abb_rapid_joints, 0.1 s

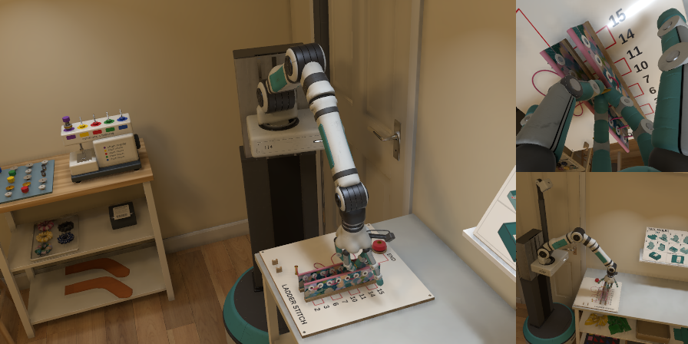R joints -12 50 88 6 48 83, 611 136 82, -13 6 -99, 25 -96 -9, 3, tips 0 -10 146, 90 -29 145, 7 7 146, -6 6 145, -90 -29 145. Torso joints 738. Base. Camera 1838 -166 1095, -88 4 -48, 9 99 -9
MoveAbsJ [-11.8,50.1,88.4,6.4,47.9,82.5], vmax, fine, tool0;
g_MoveTo 2.6;
Set_thumb [0.0,-9.6,145.5];
Set_index [89.8,-28.9,145.3];
Set_middle [6.8,7.4,146.1];
Set_ring [-5.7,6.0,145.2];
Set_little [-89.6,-29.0,145.0];
Set_torso [738.2];
Set_base [0.0,0.0,0.0];

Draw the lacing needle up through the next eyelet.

MoveAbsJ [-11.7,50.6,88.3,6.6,47.5,82.4], vmax, fine, tool0;
g_MoveTo 0.0;
Set_thumb [0.0,-3.9,142.5];
Set_index [89.7,-28.8,145.4];
Set_middle [1.3,2.4,142.3];
Set_ring [-1.9,2.8,142.3];
Set_little [-89.4,-28.8,145.1];
